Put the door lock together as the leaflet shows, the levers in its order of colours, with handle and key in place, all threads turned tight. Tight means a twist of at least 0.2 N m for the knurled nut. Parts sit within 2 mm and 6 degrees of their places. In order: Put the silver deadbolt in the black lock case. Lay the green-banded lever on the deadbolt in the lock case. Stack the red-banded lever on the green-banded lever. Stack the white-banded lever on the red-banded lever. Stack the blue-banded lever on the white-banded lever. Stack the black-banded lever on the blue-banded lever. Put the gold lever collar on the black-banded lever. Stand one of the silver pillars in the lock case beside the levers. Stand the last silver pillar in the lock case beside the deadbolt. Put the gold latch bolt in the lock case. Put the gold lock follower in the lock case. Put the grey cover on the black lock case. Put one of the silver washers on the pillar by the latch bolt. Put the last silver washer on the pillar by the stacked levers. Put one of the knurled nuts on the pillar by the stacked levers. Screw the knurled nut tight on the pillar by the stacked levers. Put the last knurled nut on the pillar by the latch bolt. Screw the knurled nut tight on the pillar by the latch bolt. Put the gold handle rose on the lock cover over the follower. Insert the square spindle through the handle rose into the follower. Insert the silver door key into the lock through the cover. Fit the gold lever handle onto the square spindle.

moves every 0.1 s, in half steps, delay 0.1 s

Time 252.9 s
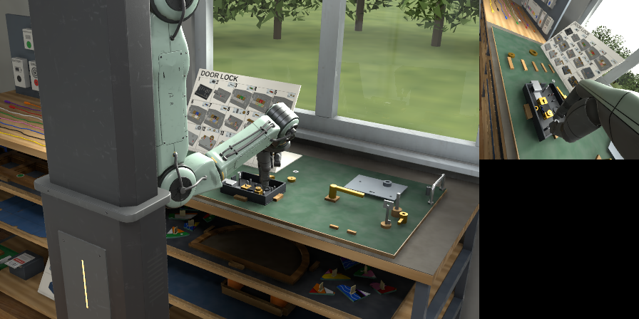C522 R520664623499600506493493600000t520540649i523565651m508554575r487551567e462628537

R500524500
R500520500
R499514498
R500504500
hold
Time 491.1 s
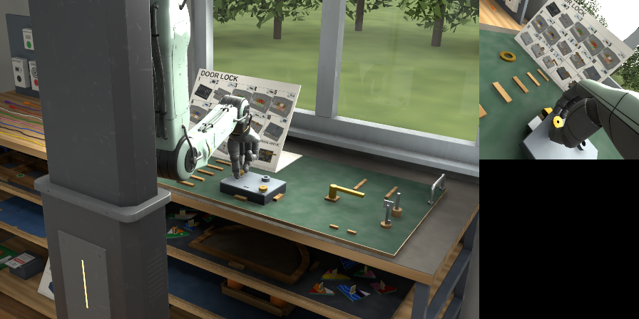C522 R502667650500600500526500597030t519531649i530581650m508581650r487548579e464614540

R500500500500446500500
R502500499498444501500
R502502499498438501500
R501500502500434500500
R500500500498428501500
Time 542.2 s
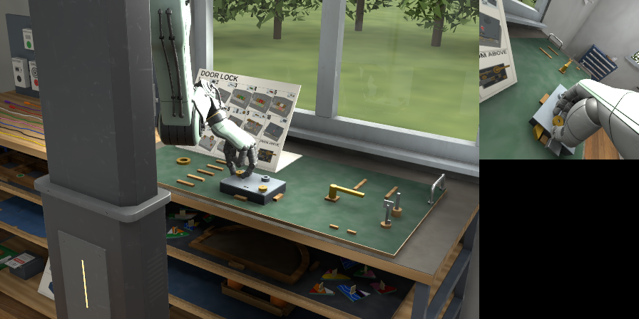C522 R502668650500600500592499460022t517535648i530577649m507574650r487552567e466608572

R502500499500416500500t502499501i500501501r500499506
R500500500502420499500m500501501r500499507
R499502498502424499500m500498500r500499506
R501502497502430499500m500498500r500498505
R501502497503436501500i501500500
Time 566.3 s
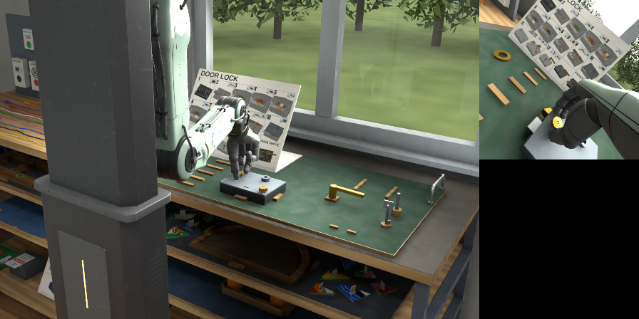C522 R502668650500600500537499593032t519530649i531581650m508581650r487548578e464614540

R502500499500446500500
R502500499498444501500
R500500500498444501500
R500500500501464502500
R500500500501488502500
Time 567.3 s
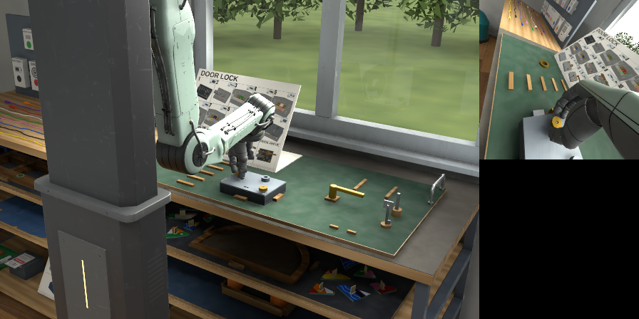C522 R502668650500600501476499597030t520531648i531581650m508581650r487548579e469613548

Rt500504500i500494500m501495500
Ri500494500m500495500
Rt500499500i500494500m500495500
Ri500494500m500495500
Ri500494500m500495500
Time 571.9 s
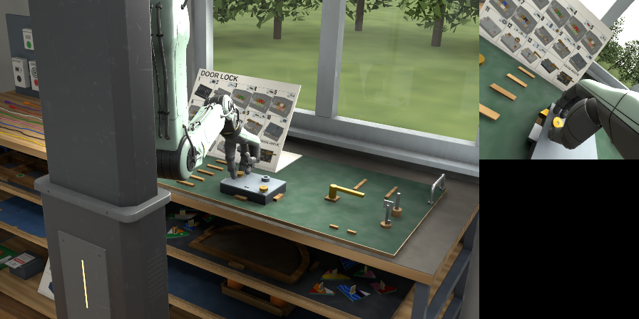C522 R502668650500600501560499580033t518529649i531580650m508581649r487548579e463614540

R498500501500448500500t503504500
R500500500500448500500
R502500499500448500500
R503500501500448500500
R500500500500450500500t501502500
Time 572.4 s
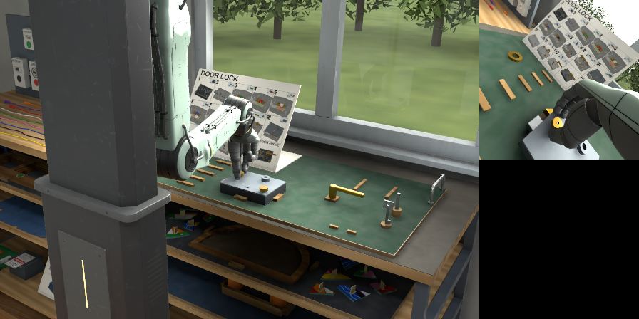C522 R502668650500600501517499598031t519531649i530581650m508581649r487549580e464614541

R500500500500466500500t500501500
R502500499
hold
Rt499502500
Rt499501500i500499500
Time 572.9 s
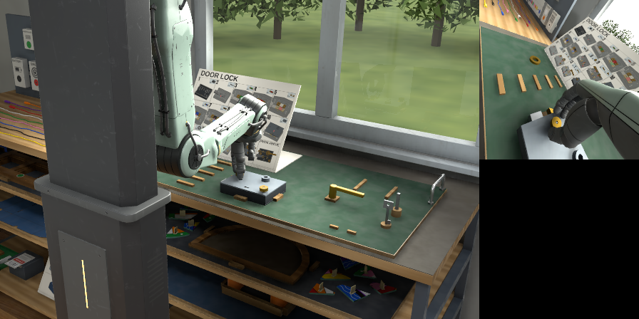C522 R502668650500600501492499600031t520531649i530581650m508581649r487549580e467614545

Ri500496500m500496501
Ri500495500
Ri500495500m500495500
Ri500495500m500494500
Ri500495500m500494500
Ri500495500m500495500
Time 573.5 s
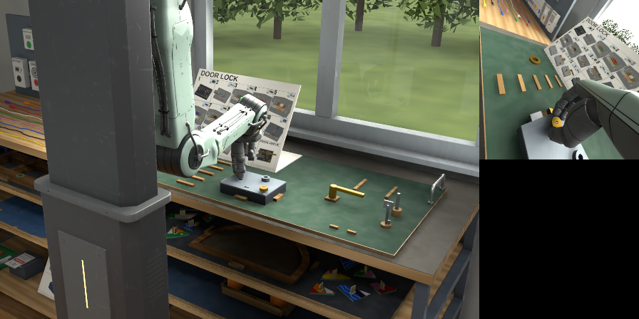C522 R502668650500600501493499600025t520531649i530575650m508575650r487549580e467614545

Ri500495500m500494500
Ri500495500m500494500
Ri500494500m500499500
Rt500510498i500497499m500496498r500500499
Rt501521495i499493497m499492496r500500497
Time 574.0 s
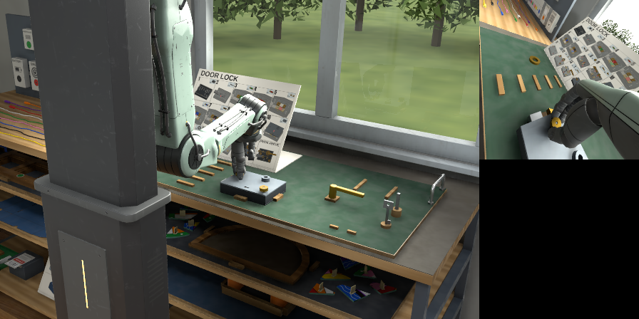C522 R502668650500600501493499600019t520531649i531568651m508569651r487549580e467614545

Rt502525493i498491496m499490495r500500496
Rt501521494i498492496m499491495
Rr500500497
R502500499500512500500r500500497
R503498496500528500500t501520494i498491497m500491496r500500497
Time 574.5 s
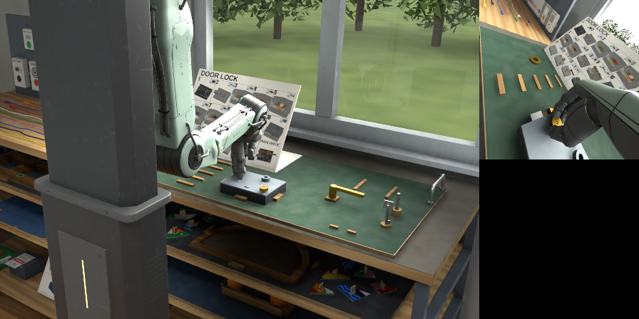C522 R502668650500600501493499600015t521534649i531568650m508568650r487549575e467614545

R503498496500534500500t501521494i498489497m500490496r500500497
R501500497500536500500t502522493i497488496m500489495r500501497
R501500497500536500500t504524492i497487495m499487494r500501497
R501500497500536500500t505525492m499486493r500501497
R501500497500538500500t507525492i497487495
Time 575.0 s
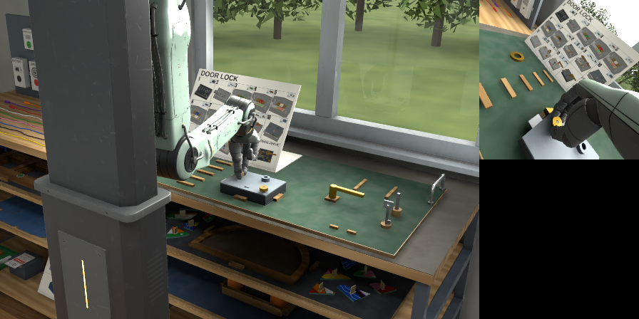C522 R502668649500600501523499597014t516536648i531568650m508569650r487550570e464614540

R501500497499538498500t509525492i497488495r500501498
R501500497499536498500
R501500497500536500500t513525492r499502499
R503500496498526501500
R503500496498512501500t516525492m498483492
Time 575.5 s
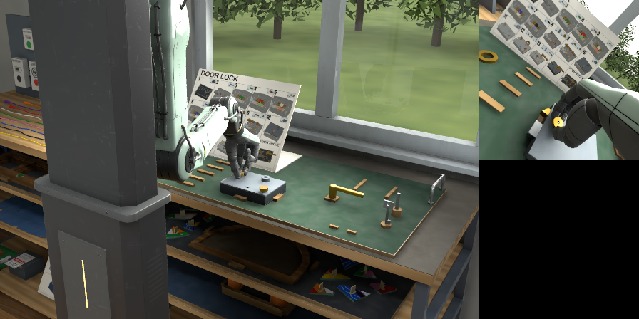C522 R502668650500600501554499584013t512536648i531566649m509571651r487551568e463614539

hold
Rt518525492
Rt515522494i497491497m499485493
R504500498t507509498i499496498m500493497
R504500503t500499500i500500499m501500500
R504500503499500498500i500501500m500501500
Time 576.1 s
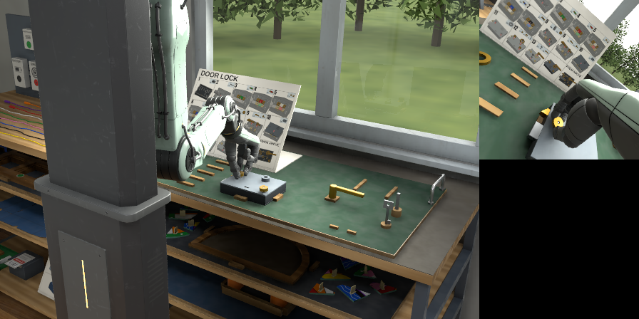C522 R502668650500600501557499582014t512536648i531566649m508571651r486552567e463614539

R503498501500496500500t501500500
R502500499500492500500t501501500i500501500m500502500
R500500500500486500500t501499500i500502500m500503500
R498500501500472500500t503496500i500508500m500507500r500499502
R500500500500458500500t506494500i501514500m500508499r501497507
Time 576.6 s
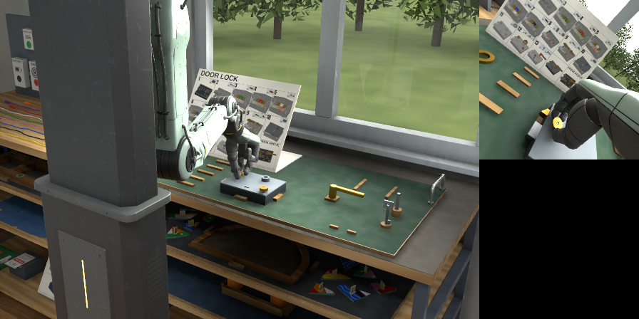C522 R502668650500600501552499585020t511533648i532569649m508574651r486552567e463614539

R500500500500452500500t507496500i499511500r501497508
R500500500500450500500t505499501i499505501m500502500r501498508
R500500500498448501500t503502501r500499506
R500500500498446501500t501504500
R503500501501444502500t501503500
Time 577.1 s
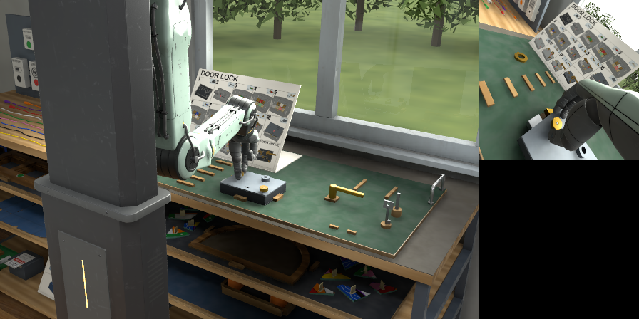C522 R502668650500600500510500600034t519528649i531581650m508581650r487548577e465614542

R502500499501450502500r500500501
R502498499500470500500t500502500
hold
hold
Rt500502500
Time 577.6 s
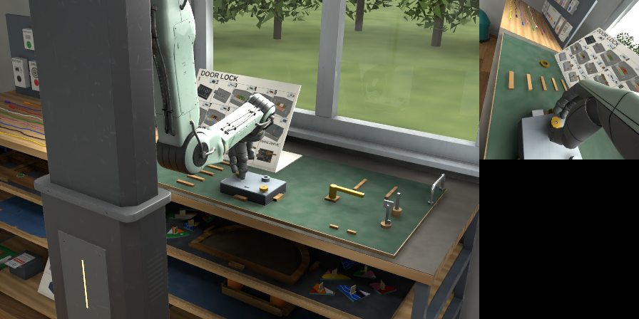C522 R502668650500600501475499597031t520530649i531580650m508581650r487548580e469613548

Rt500502500
Rt500501500i500497500m500497500
Ri500494500m500494500
Ri500494500
Ri500493500m500494500
Ri500493500m500494500
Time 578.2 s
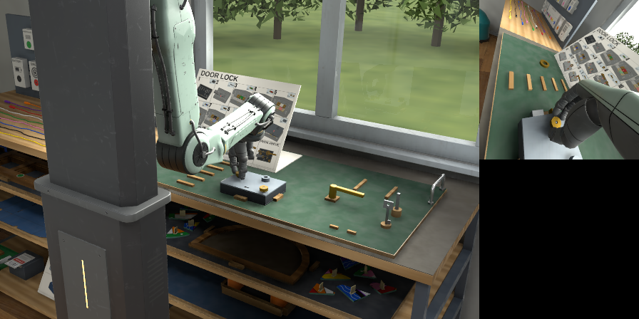C522 R502668650500600501475499597027t520531649i531576650m508577650r487548580e469613548

Ri500493500m500494500
Ri500493499m500494499
Ri500498499m500494499
R500502500t500503499i500497499m500499499
Rt501514497i498493498m500496498r500500498
Rt502523494i498488496m500492496r500500496
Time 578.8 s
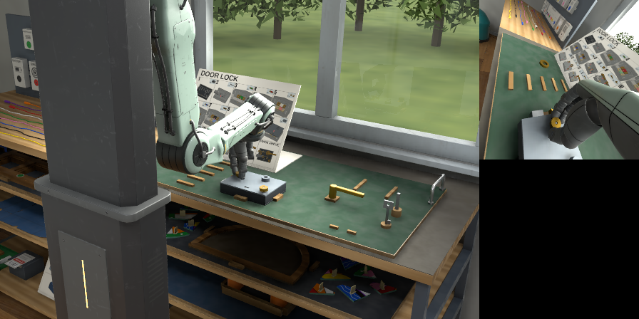C522 R502668650500600501475499597019t519530649i531568650m508568650r487548580e469613548

hold
Ri498488496m499491496r500500496
Rr500500497
R499500498500504500500r500500497
R503500496500516500500r500501497
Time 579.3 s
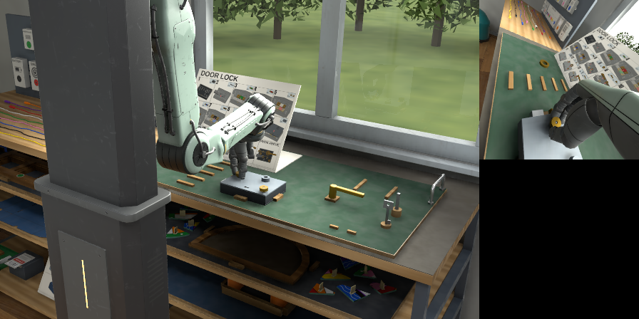C522 R502668650500600501476499597016t519532649i532568651m508567650r487548574e469613548

R504500495500530500500
R502500495500536500500t503523494i496486495m500490496r500501497
R500500496500538500500t504525493i496485494m500489495r500501497
R501500497499536498500t506527492i495483493m500487494r500501497
R501500497499536498500r500501498
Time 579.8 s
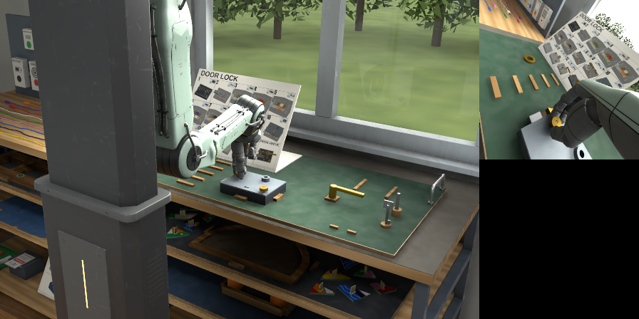C522 R502668649499600501501499600015t517534648i532568651m508568650r487550570e466614543

R501500497500538500500m498486493r500502499
R501500497500538500500t508526492
R500500496499538498500
R501500497499534498500t511525492m500485492
R503500496500520500500
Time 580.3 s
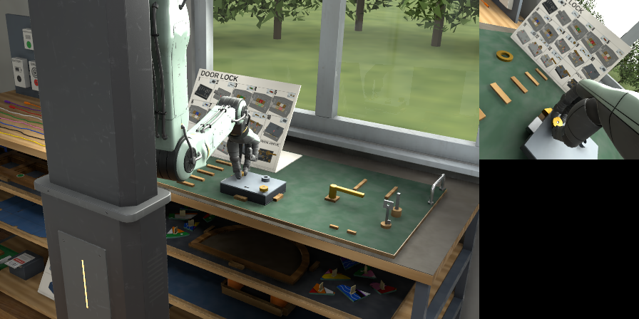C522 R502668649500600501538499593013t514536648i531566650m507569651r487552568e463614539

hold
Rt514525492m499483491
hold
R503500496497506499500
R503500496497520499500
R503500496500532500500t515525492m499482491
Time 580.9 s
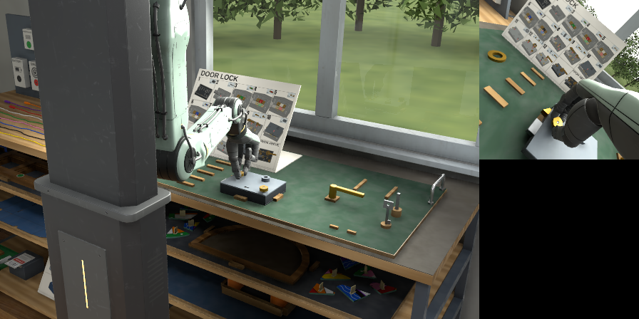C522 R502668649500600501543499590013t514536648i531566650m508570650r487552568e463614539

R503500496500538500500
R503500496500536500500t517525491
R503500496500524500500
Rt518526491m497481491
Rt504522493i497489496
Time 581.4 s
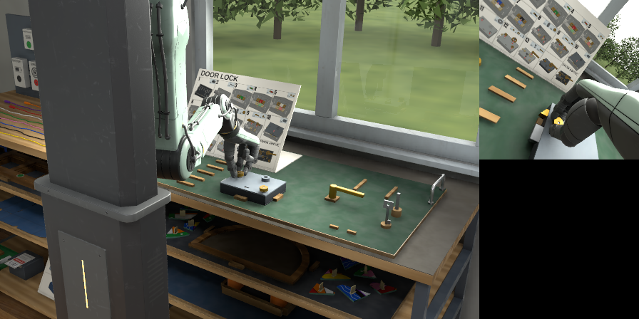C522 R502668650500600501565499576011t525537648i531563649m510572651r487552568e463614540

R503500489497502499500t495513496i498491496m498479490
Rt493512497i498490496m499479490
Rt492513496
R502500490t494509497i498493497m496486494
R503500492t498503499i499499500m498496499
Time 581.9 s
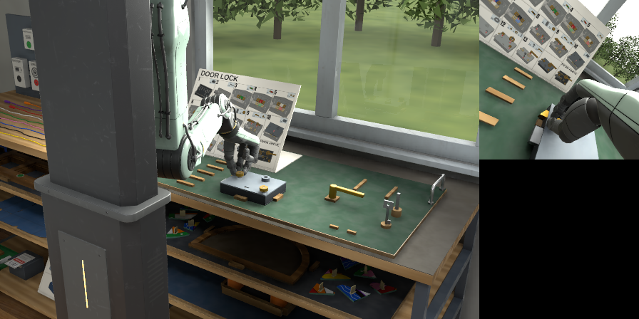C522 R502668650501600501566499575001t532545646i531561649m512570650r487552568e464614540

R502500495t500500499i500501500m499500500
Ri500501500m500501500
Rt500499499i500501499
Rt499499500i500501499m500500499
Rt499496500i500504499m500503499
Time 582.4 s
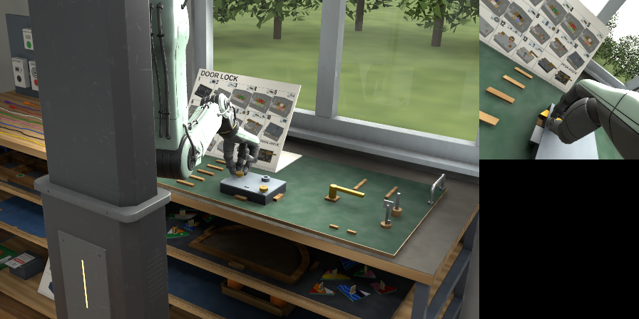C522 R502668650500600501567499575004t533545645i531563649m511572651r487552568e464614541

Rt494489502i501511500m499508499r500498504
R503498496t489482503i499518500m498512499r500497507
R504490498t486481503i499519501m498508500r500497508
R500482500t488486501i499510501m499503500r500499507
R498474501t496498500i500502501m499499500r500500505
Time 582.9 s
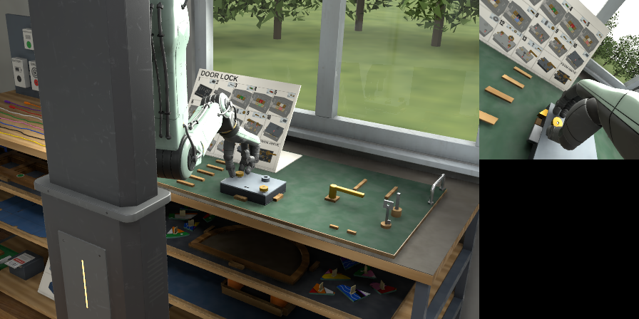C522 R502667650500600500567499574035t523528648i531580649m509583650r487549574e464614541

R498474501t500505500i500497501r500500503
R500484500t502507500
Rt501505500i500499500m500499500
Rt500503500
Rt500502500
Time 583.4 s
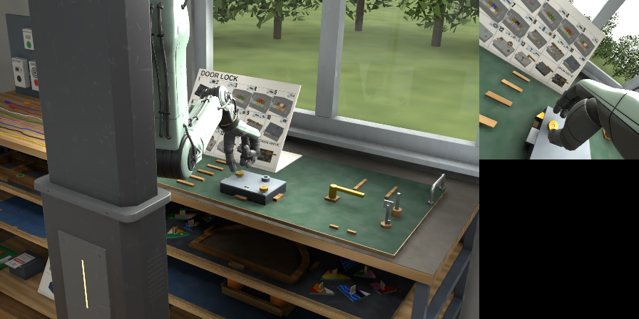C522 R502662650500600500567499575034t519529648i530581650m508582650r487549579e464614541

R501500502500494500500t500499500i500502500m500501500
R502500499500480500500t500499500
R501502497500470500500i500501500
R499502498500464500500m500501500
R500500500500462500500
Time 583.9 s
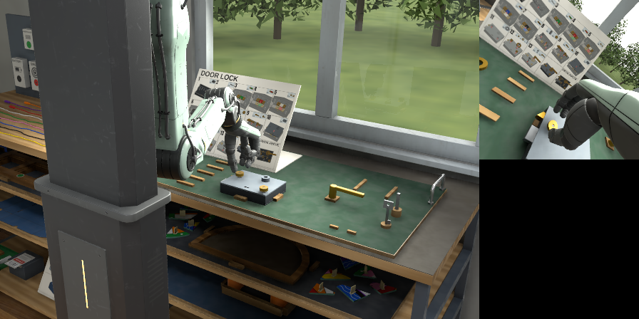C522 R502663650500600500556500583035t519529648i531583650m508583650r487549579e464614540

R502500499501464502500
R500502500501464502500
R500502500500464500500
R500502500500464500500
R502504499500464500500
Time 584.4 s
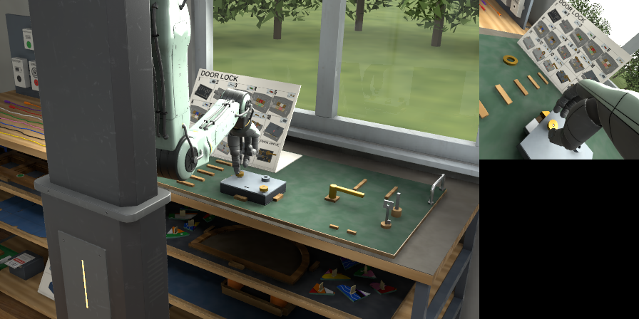C522 R502663650500600500524500597035t519529648i531583650m508583650r487549579e464614541

R502504499500464500500
R500502500500464500500
R499506498498462501500
R500508500500462500500
R500510500501468502500
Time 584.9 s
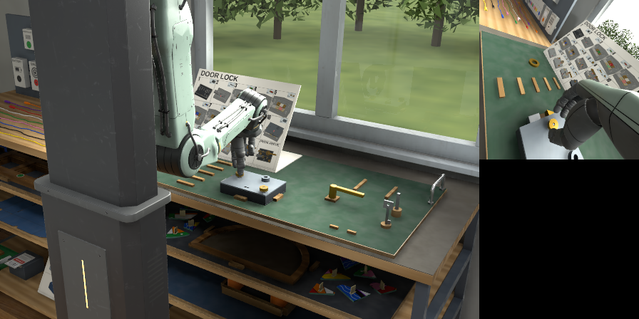C522 R502664649500600500492500600035t519529648i531583650m508583650r487549579e467614545

R502518499498480501500
R500520500500492500500
R500514500500498500500
hold
hold
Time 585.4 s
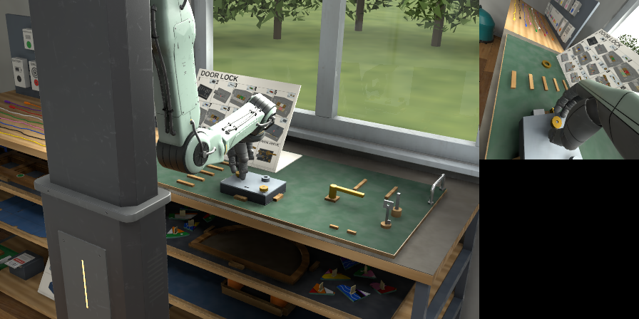C522 R502668649500600500472499596035t519529648i531583650m508583650r487549579e470613549

hold
Rt500502500i500497500m500498500
Rt500504500i500495500m500495500
Ri500495500
Rt500504500i500495500m500495500
Rt500504500i500495500m500495500
Ri500495500m500495500
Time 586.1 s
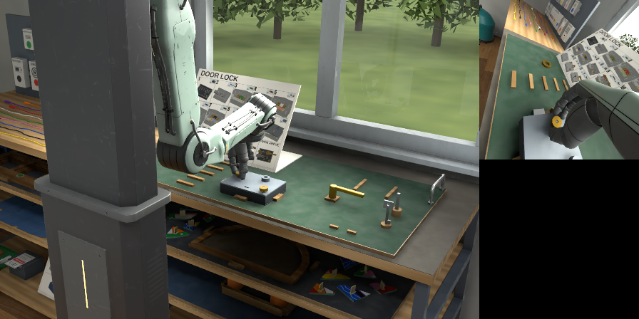C522 R502668649500600500472500596028t519532648i531578650m508579650r487549579e470613549

Rt500499500i500495500m500495500
Ri500495500m500495500
Ri500494500m500495500
Ri500499500m500495500
Ri500501499m500495500
Rt500505499i500496499m500499499
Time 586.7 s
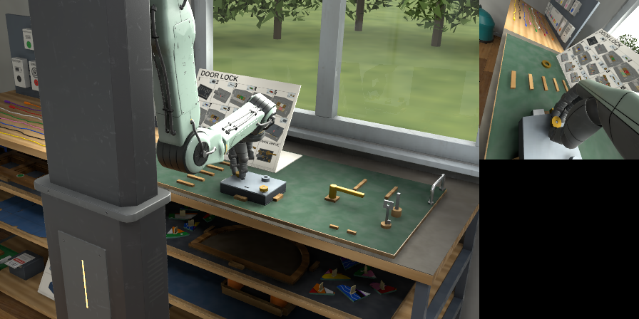C522 R502668650500600500472500596020t519531649i531570651m508570650r487549579e470613549

Rt501516497i499490498m500495497r500500498
Rt502526493i498486496m499490494r500500496
Rt503530490i497484494m499486493
R499502498r500500497
R499502498500504500500t504529490i496483493m499486493r500500497
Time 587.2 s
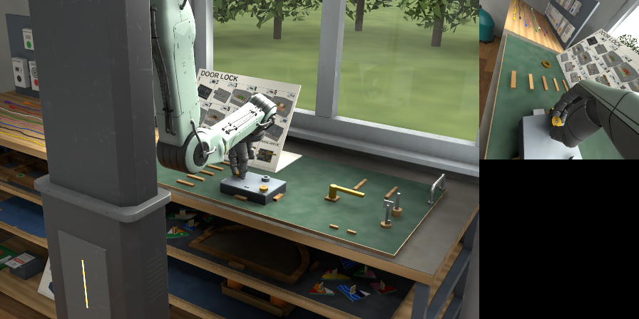C522 R502668649500600501472499596015t519535648i532569651m508568649r487549576e470613549

R503502496500518500500r500500497
R503500494500530500500t505529490r500500497
R503500494499536498500r500501497
R502502495499538498500
R502500495500538500500t508528491m498483493r500501497
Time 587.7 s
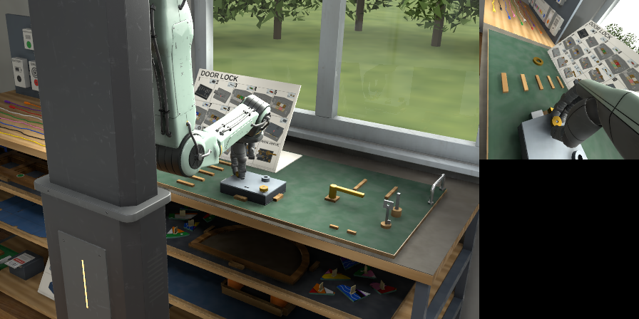C522 R502668649499600501487499599015t516536648i531569650m508570650r487549572e467614545

R502500495500538500500
R501500497499538498500t511527491i496483493m499483492r500501498
R501500497499538498500
R501502497500538500500i496482493r500502499
R501502497500534500500
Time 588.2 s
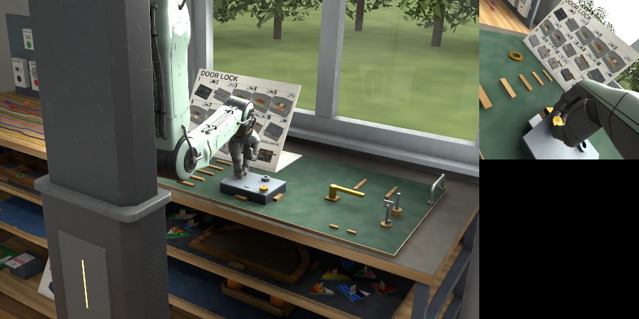C522 R502668649500600501525499597013t516537648i532568650m507570650r487551568e464614540

R503500496499520498500
Rt512527491i495485494m499482491
hold
hold
R502502495498518501500t513527491
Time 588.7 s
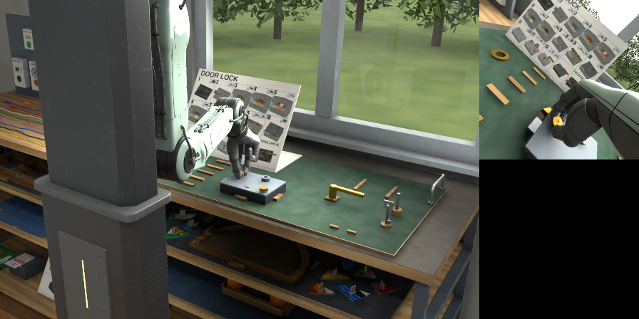C522 R502668649500600501540499592012t515537648i533566650m509570650r487552567e463614539

R500502496498532501500
R500502496500538500500t514527490i494484493m498481490
R500502496500536500500
R502502495498524501500t517527490m498481491
R504502495498512501500
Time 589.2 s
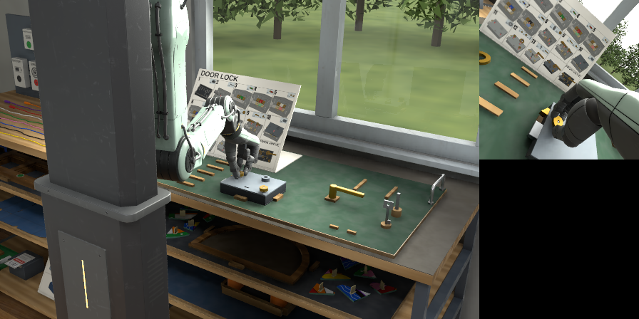C522 R502668649500600501560499580013t513538647i532566650m509573651r487552567e463614539

Rt520527491
hold
Rt512521494i497489496m499485494
R506500495t492503499i500498499m500495498
R505500493t482489503i501503501m500502501
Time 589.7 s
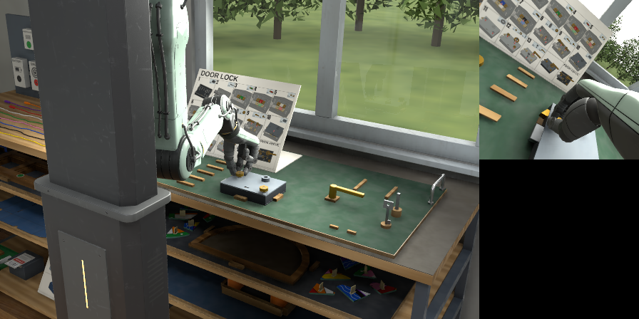C522 R501668650500600501563499578000t533548646i530563649m508571650r487552567e463614540

R506500495t483489502i501504501m500503501
hold
Rt487495499i500503500m500502500
R505502497t493497499i500504500m500503500
Rt496495499i500509499m500508499r500498503
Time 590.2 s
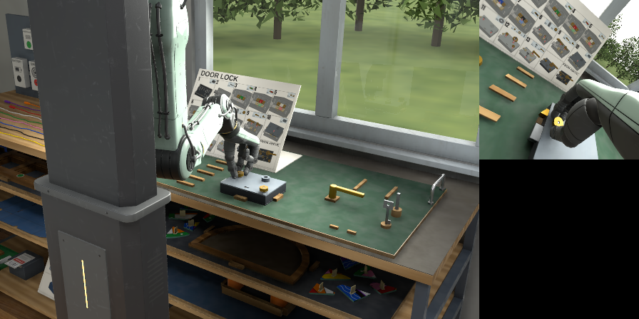C522 R502668650500600500564500577017t518534649i531567650m508574651r487552567e463614540

R502500499t500493500i500515499m500511499r500497507
R498492501t504495501i499514500m500511500r500497508
R499482503t505499501i499507501m500505500r500498507
R499474503t504503501i499500501m500499500r500500505
R500472500m500496500r500500504
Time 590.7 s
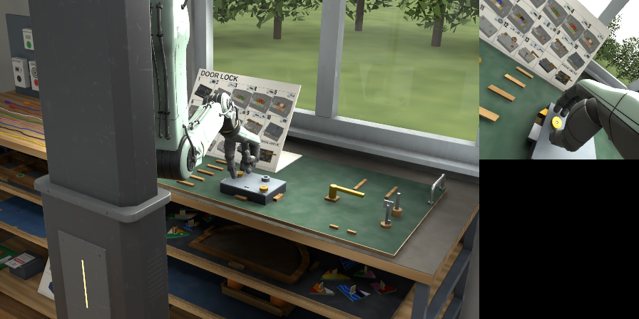C522 R502666649500600500564500577039t516527648i531584650m508586650r487548576e463614540

R500480500t502502500i500498500
Rt501501500
hold
hold
Rt500499500i500502500m500499500
R502500499t500490502i499513503m499491495
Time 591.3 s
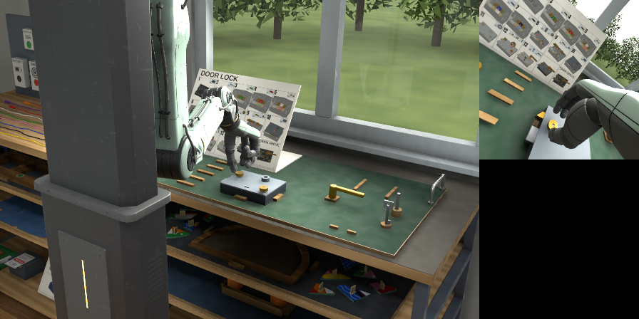C522 R502663649500600500564500577033t519530649i531582650m508582650r487548580e464614540

Rt500475502i496528502m498475473
Rt501467500i492536499m499473454
Rt501468497i493529496m499484453
Rt500478496i494517496m500494472
Ri496506498m501499486
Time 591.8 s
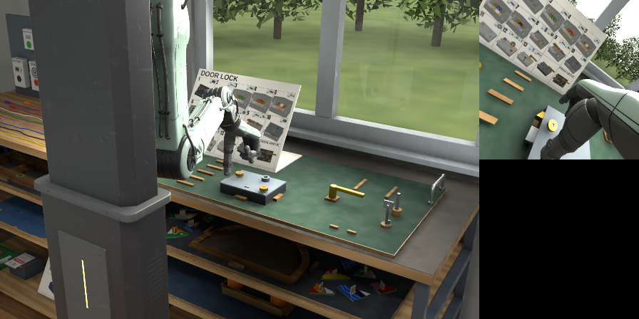C522 R502663649500600500564500577074t520494649i523621650m507553600r487548580e464614540

Rt500496499i497502499m501499493
Rm501500495
hold
R493500508t500508501i500498500
R476500524t500511501i500495501
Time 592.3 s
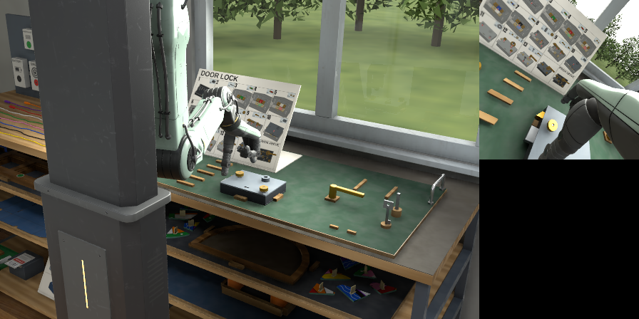C522 R502663649500600500564500577081t520487647i520622649m508552590r487548580e464614540

R460502541500498500500t500513501i500493500
R447502555500494500500t500512500i500494499
R440502563500492500500t500511500i500495499
R433504567500492500500t500510499i500493499
R432506569500492500500t500510494i500491500
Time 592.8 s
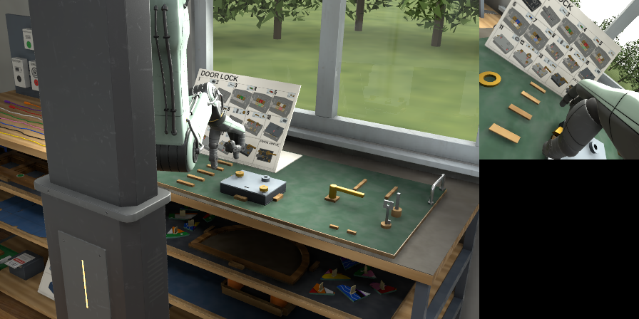C522 R489663663500600500561500580056t520506649i520611650m508552590r487548580e464614549

R432508569501490502500t501511486i500489496
R432510569501488502500t502511483i500490490
R432514569501486502500t501505489i501490485
R436516567503486501500t500503493i500496491
R441518560503488501500t500501497i501497492
